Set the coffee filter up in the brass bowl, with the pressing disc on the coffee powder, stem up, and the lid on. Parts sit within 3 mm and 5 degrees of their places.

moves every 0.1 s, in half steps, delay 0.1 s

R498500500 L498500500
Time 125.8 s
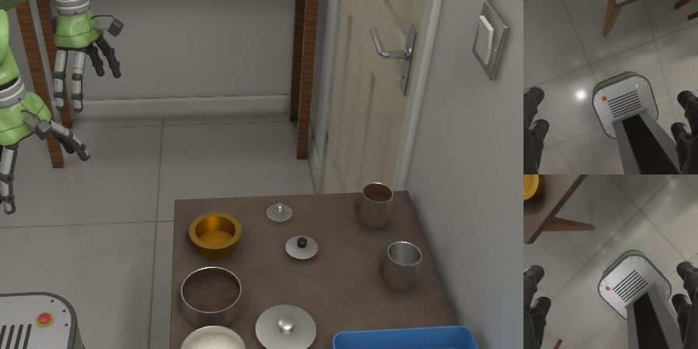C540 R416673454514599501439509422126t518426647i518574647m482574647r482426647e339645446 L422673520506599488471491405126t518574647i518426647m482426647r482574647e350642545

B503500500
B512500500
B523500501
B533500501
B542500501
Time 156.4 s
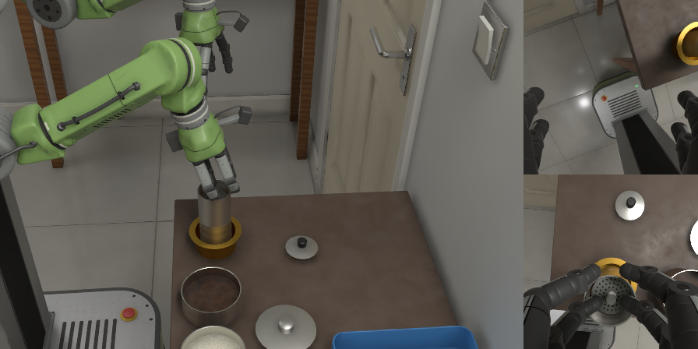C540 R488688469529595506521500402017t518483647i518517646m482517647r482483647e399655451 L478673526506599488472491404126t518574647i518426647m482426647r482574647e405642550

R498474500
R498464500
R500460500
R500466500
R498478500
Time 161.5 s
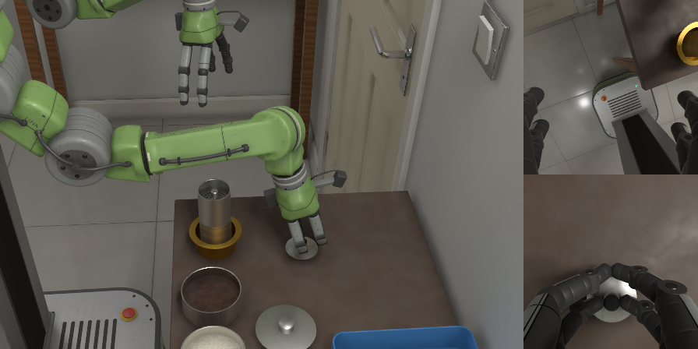C540 R528717467529596504511500401000t518495646i518507646m482516646r482485646e433660456 L478673526506599488472491404126t518574647i518426647m482426647r482574647e405642550

R498482500m500496499
R498464500
R498440500
R498420500500498500500
R496408501
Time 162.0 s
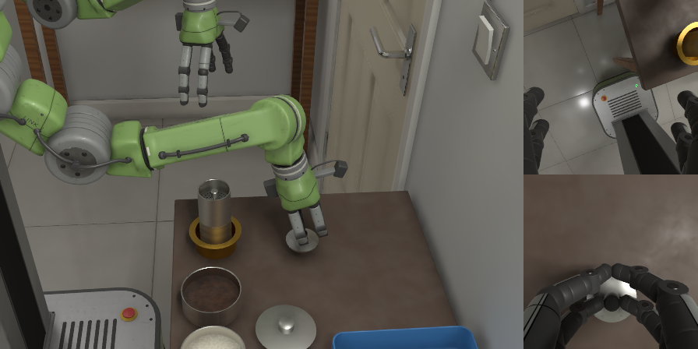C540 R528710467529596504511500401000t518495646i518508646m482516646r482485646e434658456 L478673526506599488472491404126t518574647i518426647m482426647r482574647e405642550

R490402500500498500500
R476406501500496502500
R460414504
R440428505498496500500
R424442506498496500500
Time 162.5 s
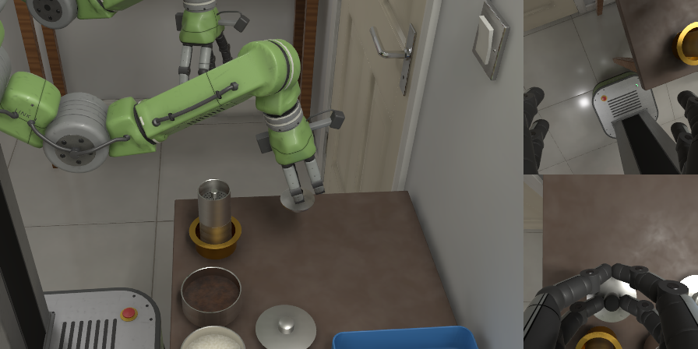C540 R523685467529595505514501401000t518495646i518508646m482516646r482485646e433652456 L478673526506599488472491404126t518574647i518426647m482426647r482574647e405642550

R411458506500496502500
R406474508t500502499
R406486508500498502500
R411494506500496502500
R427506505
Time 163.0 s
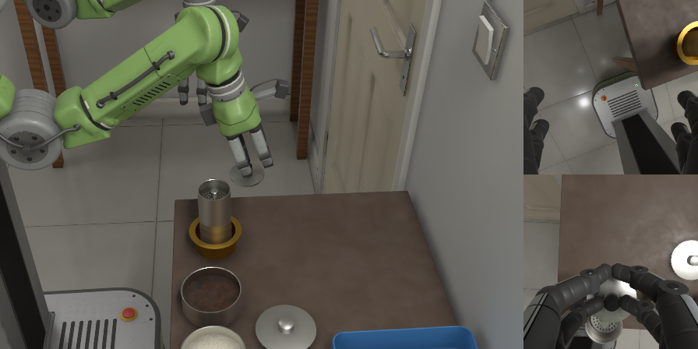C540 R500674469530595505517500401000t518495646i518508646m482516646r482485646e414651454 L478673526506599488472491404126t518574647i518426647m482426647r482574647e405642550

R446518503
R467524501i500497499
R488524501
R498514500
R500504500
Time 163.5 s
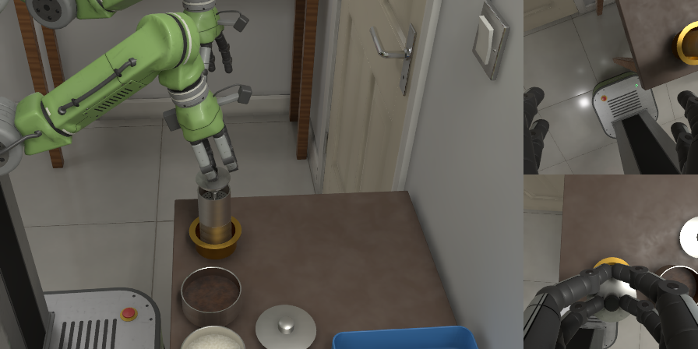C540 R488679469529596506518501402000t518495646i518508646m482516646r482485646e402652452 L478673526506599488472491404126t518574647i518426647m482426647r482574647e405642550

hold
hold
R498500500
R498504500
R498508502498500500500
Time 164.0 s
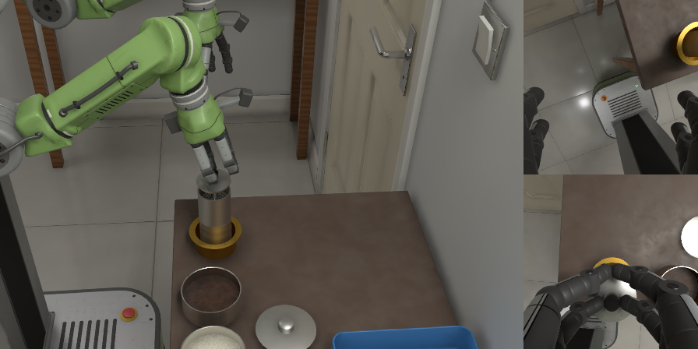C540 R488680469529596506518500402000t518495646i518508646m482516646r482485646e402652452 L478673526506599488472491404126t518574647i518426647m482426647r482574647e405642550

R498510502
R498510500
R498510500
R498510500
R498510500
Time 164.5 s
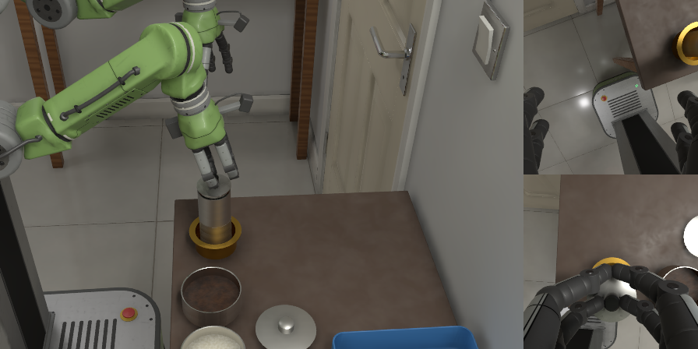C540 R488683470528596505518500402000t518495646i518508646m482516646r482485646e402653451 L478673526506599488472491404126t518574647i518426647m482426647r482574647e405642550

R498510498t500503499i500496499
R498508498
hold
Ri500496498
hold
Rt500502499
Rt500500499i500498499m500497499r500503499
Rt500493500i500505500m500501500r500498500
Rt500484500i500514500m500507500r500492500
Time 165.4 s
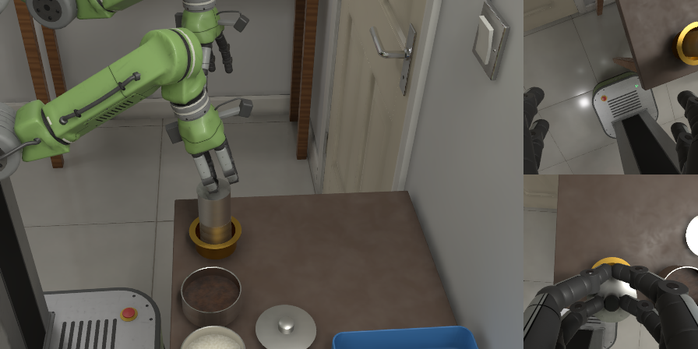C540 R488685469529596505518500402000t518495646i518508646m482516646r482485646e401654451 L478673526506599488472491404126t518574647i518426647m482426647r482574647e405642550

Rt500482501i500517501m500509501r500490501
hold
Rm500504500
Rr500498500
hold
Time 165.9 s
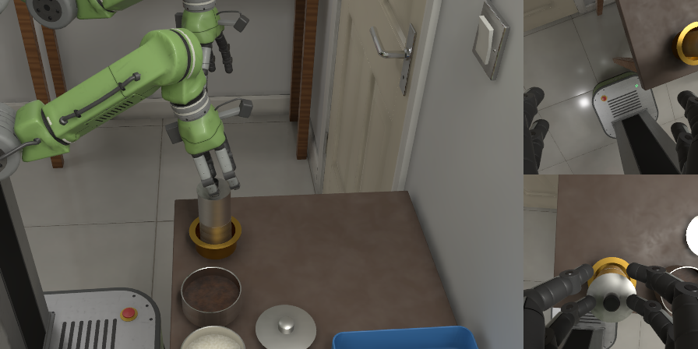C540 R488685469529596505518500402033t518475647i518524647m482524647r482476647e401654451 L478673526506599488472491404126t518574647i518426647m482426647r482574647e405642550

R498492500
R498480500
R498464500
R498444500
R492434500
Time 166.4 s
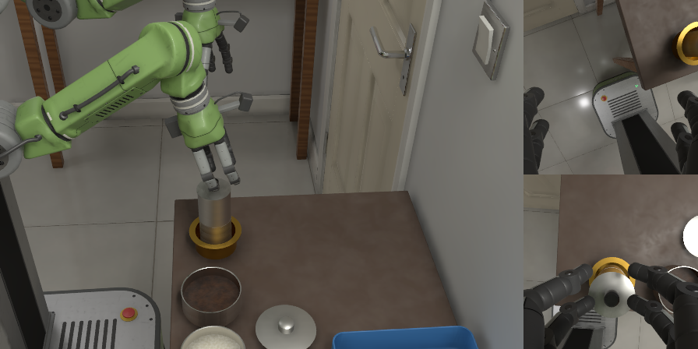C540 R488680470529596505518500402034t518475647i518525647m482525646r482475647e402653452 L478673526506599488472491404126t518574647i518426647m482426647r482574647e405642550

R481440498
R471456496
R466476493
R470492494
R483498497
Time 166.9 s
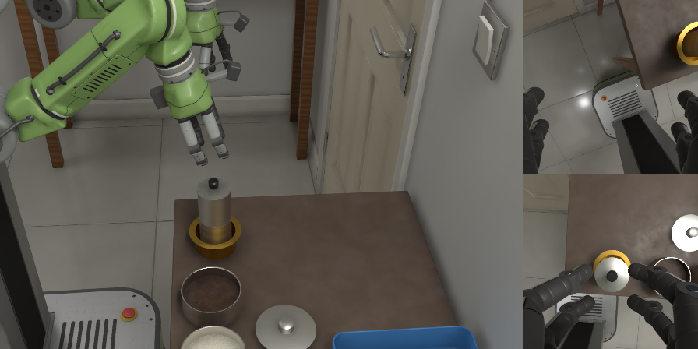C540 R483667469529596505518500402034t518475647i518525647m482525646r482475647e400647451 L478673526506599488472491404126t518574647i518426647m482426647r482574647e405642550

hold
hold
hold
hold
hold
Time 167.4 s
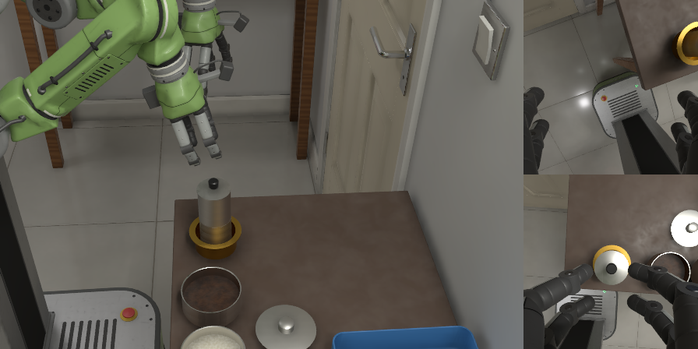C540 R481667468529596505518500402034t518475647i518525647m482525646r482475647e398646451 L478673526506599488472491404126t518574647i518426647m482426647r482574647e405642550

hold
hold
hold
hold
hold
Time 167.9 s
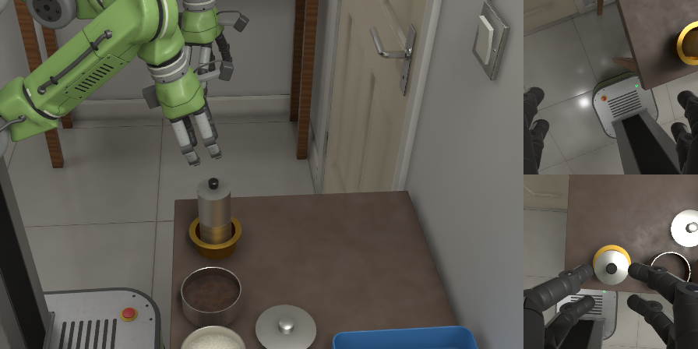C540 R481667468529596505518500402034t518475647i518525647m482525646r482475647e398646451 L478673526506599488472491404126t518574647i518426647m482426647r482574647e405642550

hold
hold
hold
hold
hold
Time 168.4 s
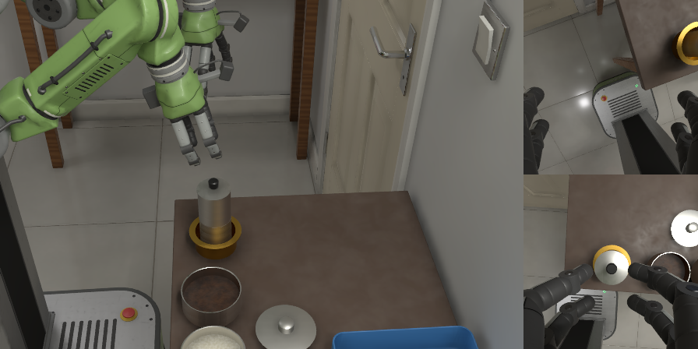C540 R481667468529596505518500402034t518475647i518525647m482525646r482475647e398646451 L478673526506599488472491404126t518574647i518426647m482426647r482574647e405642550

done
